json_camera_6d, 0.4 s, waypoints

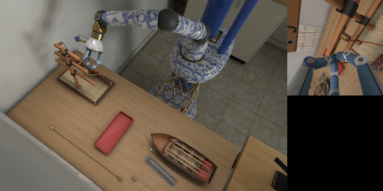R -289 -155 1065, -35 89 30, 45 -12 89, 4, tips 0 -4 142, 12 4 145, -12 4 145. Base. Camera 1152, 6 -47 -88
{"arm": {"position": [-0.289, -0.155, 1.065], "rotation": [-0.825, -0.440, 0.355, 0.447, -0.123, 0.886], "gripper": 0.004, "thumb": [0.000, -0.004, 0.142], "index": [0.012, 0.004, 0.145], "middle": [-0.012, 0.004, 0.145]}, "base": [0.000, 0.000, 0.000]}

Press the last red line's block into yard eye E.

{"arm": {"position": [-0.290, -0.152, 1.064], "rotation": [-0.825, -0.440, 0.353, 0.446, -0.124, 0.887], "gripper": 0.000, "thumb": [0.000, 0.000, 0.139], "index": [-0.006, -0.002, 0.135], "middle": [0.006, -0.003, 0.135]}, "base": [0.000, 0.000, 0.000]}
